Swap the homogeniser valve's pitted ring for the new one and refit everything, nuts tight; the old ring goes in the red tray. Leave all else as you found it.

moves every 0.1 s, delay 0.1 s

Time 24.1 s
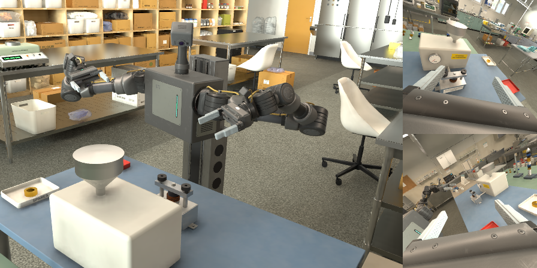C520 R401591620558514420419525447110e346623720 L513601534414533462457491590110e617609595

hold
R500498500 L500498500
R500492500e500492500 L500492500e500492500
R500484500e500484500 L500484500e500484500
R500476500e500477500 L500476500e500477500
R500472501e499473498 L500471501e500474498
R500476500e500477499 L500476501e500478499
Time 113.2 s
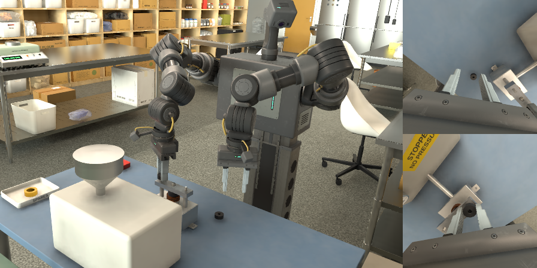C520 R480638518500600500451500587028e478549579 L534633493500600500400500505044e591538504

R499498499500441500500e500499501
R499498499499441500500e501499499
R499498498499440500500e501499500
R499498498499441500500e501498500
R500498498499440500500e501499499
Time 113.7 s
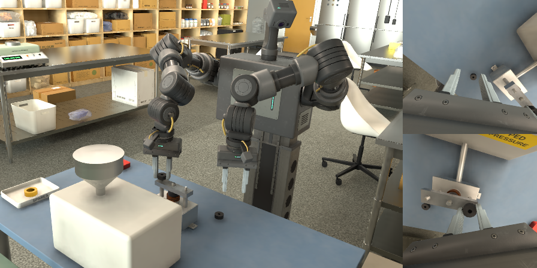C520 R480638518500600500400500505028e478549579 L534633493500600500400500505044e591539504

R500498498500441500500e501499500
R500497498500441499500e500500500
R501497498500440499500e500499501 L501500500
R501497498499440499500e500499500
R501497498500441499500
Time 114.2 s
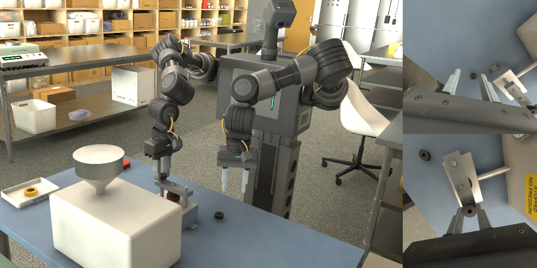C520 R479638518500600500443500418028e478549579 L534633493500600500400500505044e591538504

R501497498500440499500
R501497499500440500500
R501497499500440500500
R501498499500443500500
R500499500500463499500
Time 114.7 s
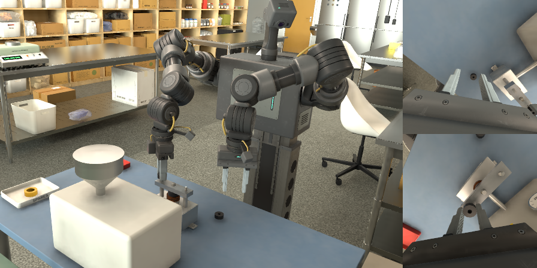C520 R479637517500600500539500408028e481544579 L534633493500600500400500505044e591538504

L499500500
R500500500500497500500
hold
hold
R500494501500504500500
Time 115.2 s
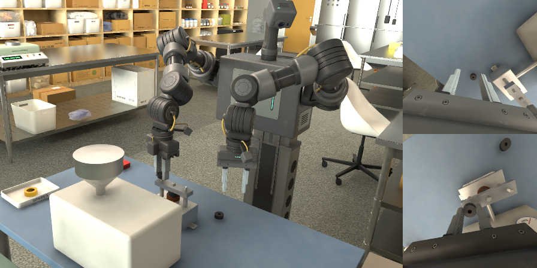C520 R479637517500600500567500426028e483542579 L534633493500600500400500505044e591539504

R500489502500507500500
R500487507500512500500
R501491514500516500500 L500500501500501500504
R500494520500519500500 L498500501499503501500
R500498523500520500500 L494500502498506503500
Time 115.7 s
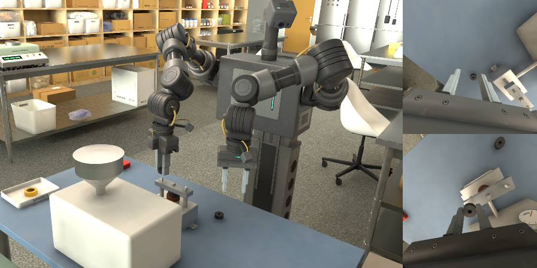C520 R480633520500600500555500417028e481539582 L534633493500600500400500505044e591539504

R500500524500520500500 L490499503497510505500
R501501524500520500500 L487499504497514507500
R501501524500520500500 L484499504497517508500
R501501524500520500500 L484500504496518509500
R501502523500520499500e477504514 L484500504496518509500
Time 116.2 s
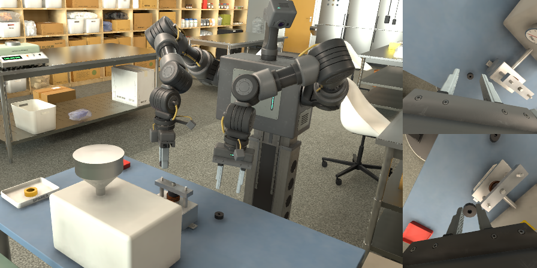C520 R480633531500600500524500403028e471535589 L529633495491600497403492524048e592538503

R500504521501520499500e478507512 L485500504496518509500
R500507519501520500500 L485500505496518509500
R500508517500520500500 L485500504496518509500
R501511515500520500500 L486499504496518509500
R501512512500520500500 L486499504496519509500
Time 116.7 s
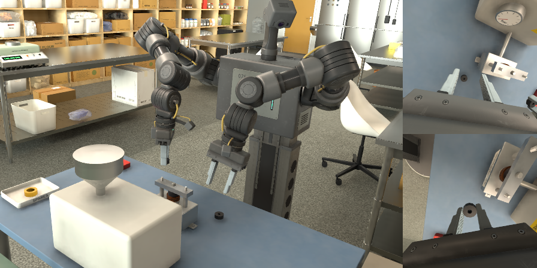C520 R480635541500600500490500401028e462537595 L521633497475597495417481553048e596539502

R500514510501520500500 L486499505496519509500e507504496
R500516508500521500500 L486499505496518509500e507504496
R500518506500521500500 L486499505496518509500e507504496
R501520504500520500500 L487499505496518509500
R501522503500520500500 L487499505496518509500
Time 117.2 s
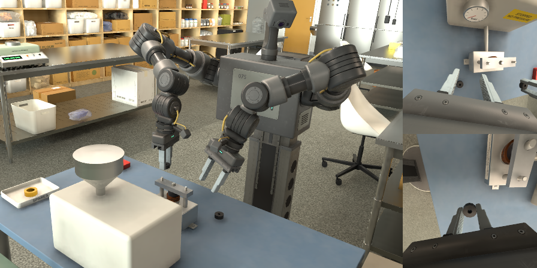C520 R480642546500600500456500410028e457543596 L514633499460592499441475577048e599541500

R500523501500520500500 L487499505496518509500
R500523500500520500500 L487499505496518509500
R500523500500520500500 L487499506496518509500
R500523500499520500500 L487499506496519509500
R500523500499520500500 L487499506496519509500e505517493
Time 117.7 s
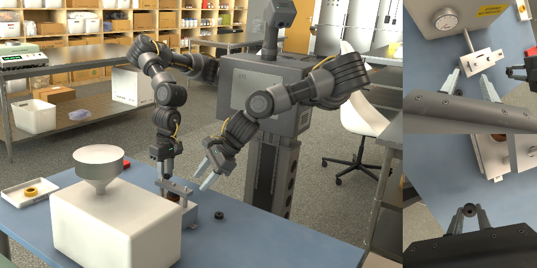C520 R480654546500600500429500430028e454553593 L508632501448585507471475592048e601546497

R500522500500519500500 L487499506496518509500e504518493
R501520500500516500500 L487499506496518509500
R500516500500512500500 L487499506496518509500
R500514500500507500500 L487499507496518509500
R500512500500504500500 L487499507496518509500
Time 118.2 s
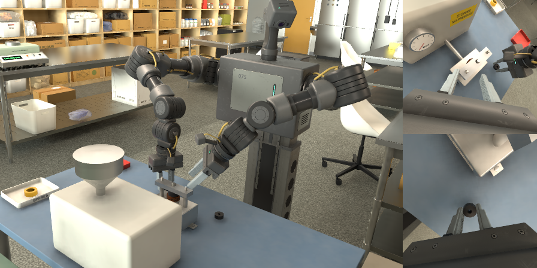C520 R480664546500600500411500454028e453562592 L501632504439577519505480598048e602553495

R500511500 L487498507496518509500
L487499507496518509500
L487499507497518509500
L487499507496518509500
L487499507496518508500
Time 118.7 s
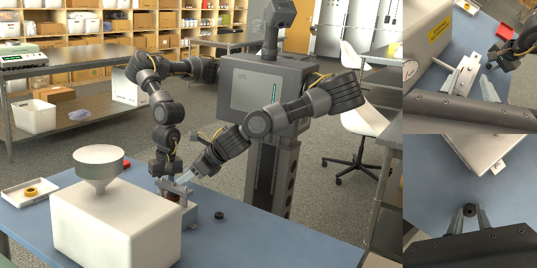C520 R480668546500600500410500457028e453566591 L495631507436570533537490592048e598558494

L489499506497515507500
L491499505498511505500
L495500503499506504500
L497500502499503502500
hold
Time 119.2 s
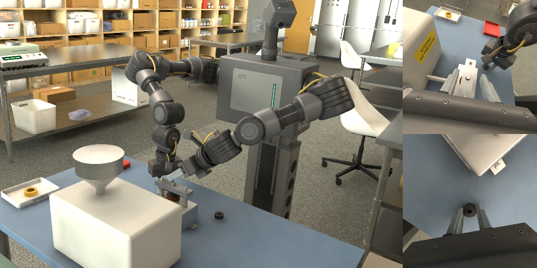C520 R480668546500600500410500457028e453565591 L490631510438565545558499582048e593561495

L499499500500501500500
L500500500
hold
hold
hold
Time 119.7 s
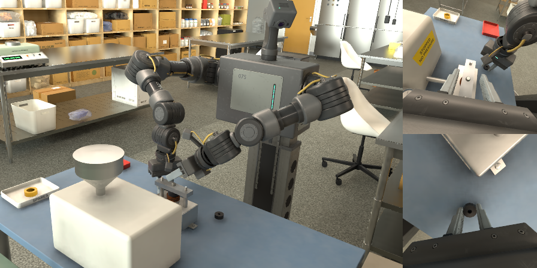C520 R480668546500600500410500457028e453566591 L490631510438564545559500581048e592561495

R501501500500500500519
hold
hold
hold
hold
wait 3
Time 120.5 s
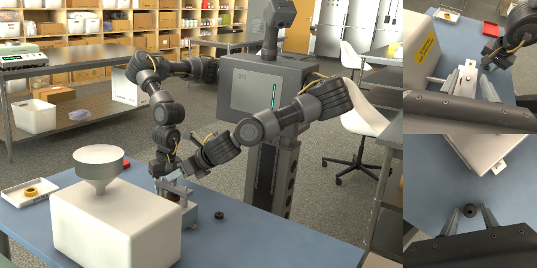C520 R480668546500600500410500457047e453566591 L490631510438564545559500581048e592561495

R500498501
R500491500500502500500
R500483500499506500500
R501475500498510500500
R502471502496514500500
R503473502493516499500
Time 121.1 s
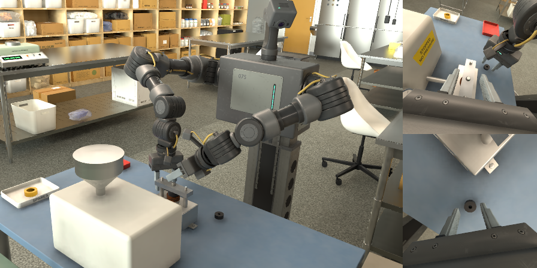C520 R480661546500600498406499465047e452562593 L490631510438564545559500581048e592561495

R504478502490516498500e487487518
R504482501489516498500
R505484501489516499500 L499501501
R505485501489515499500 L498506502
R505487502490514499500 L496513504
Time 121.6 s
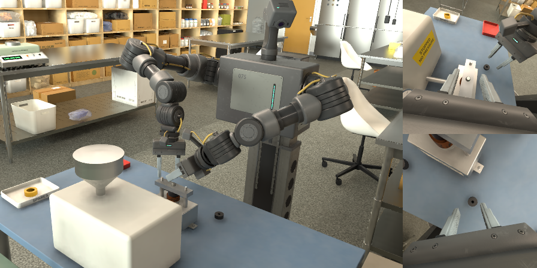C520 R482651547499598481400498493047e447556601 L489631510438564545559500581048e592561495

R503489501491512498500 L496517504
R502491501493509499500 L496519504
R501494501496506499500 L498517502
R501497501498503500500 L499515501
R501499500 L500508499499500501500
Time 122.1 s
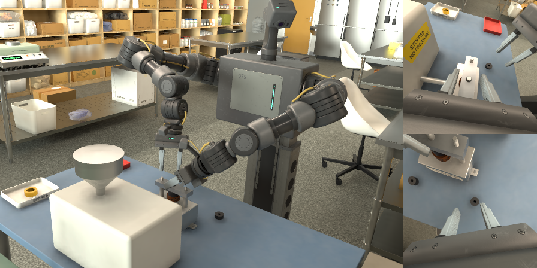C520 R484647548497595470400500509047e444555605 L488640512438564545559499581048e589567495

L500503500
hold
L501500501500500500460
L500500500500500500460
L500500500500500500460
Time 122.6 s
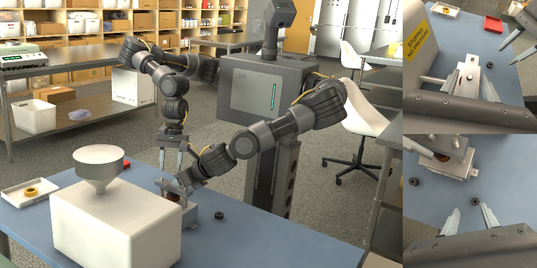C520 R484646548497595469400500510047e444554605 L488641512438564545559501581047e589568495

L500500500500500500460
hold
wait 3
L500494500
L500488500
L500481500
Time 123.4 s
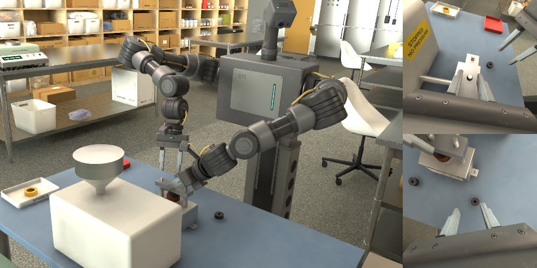C520 R484647547497595469400500510047e444554605 L488640512438564545559500581032e589568495

L501480500
L502477500
R500499500 L505477497
R501499496498502501500 L518481486e518485497
R503497490496504501500 L533490476e529490493
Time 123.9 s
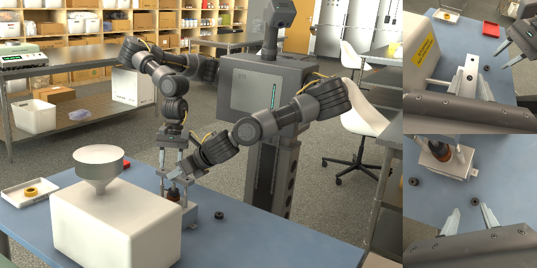C520 R484646547497595469400500510047e444554605 L489631511438565545559501581032e592562495

R506495483493507503500 L545495467
R507493476490509504500 L548497466501500500500e542501490
R508493472488511505500 L548498465
R507493471487512504500 L544498469
R507493470487513505500 L535498474
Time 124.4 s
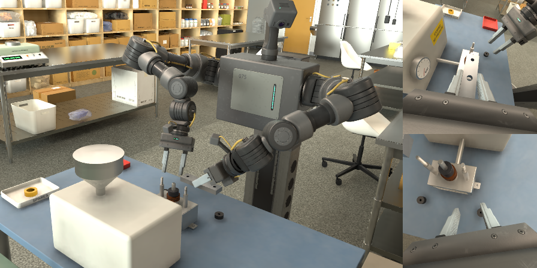C520 R486644537487589457403497524047e449554598 L510629495438564545559500581032e609560492

R507492471487512505500 L525498482e522506497
R508491471487512505500 L515498489e513506498
R507491471487512505500 L509499494
R506492472487512505500
R505493475488511504500e535501477 L501498500
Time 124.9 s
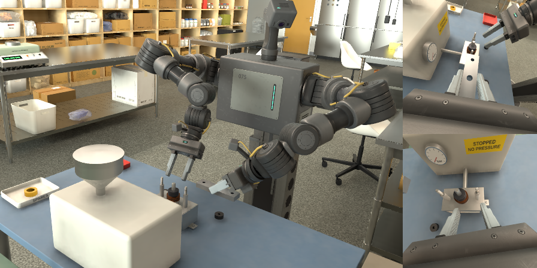C520 R490640522469576443410497544047e463554586 L520629488438564545559500581032e619561490

R505494480490509503500e531498482
R504494485493506503500e527494487
R502496492496504502500e519494492
R501498496e513493496
R501499499499501500500
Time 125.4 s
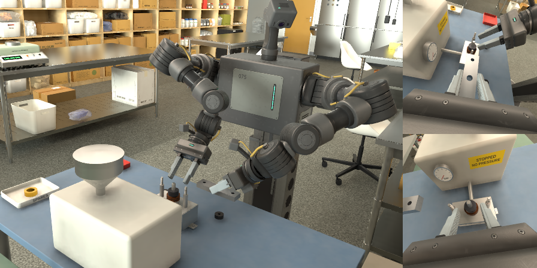C520 R492638514459567438417500555047e477552578 L520628488438564545559500581032e619561490

hold
R500499501
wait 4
R500500501
hold
hold
R498505498
R495510494
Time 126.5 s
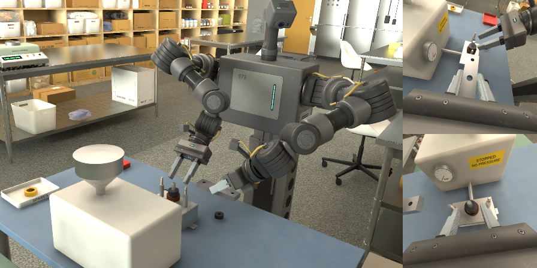C520 R492638514459567438417500555047e479551578 L520628488438564545559500581032e619561490

R493514492
R493514491
R495513492
R496510494
R498506497 L501498501
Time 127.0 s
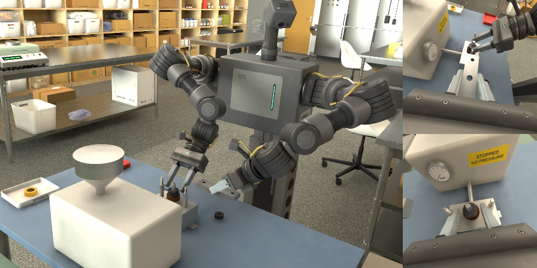C520 R489644510459567438417500556047e477557577 L520629488438564545559500581032e619561490

hold
hold
R500499501500500500460
R500499501500500500460
R500499501500500500460
R500500500500500500460
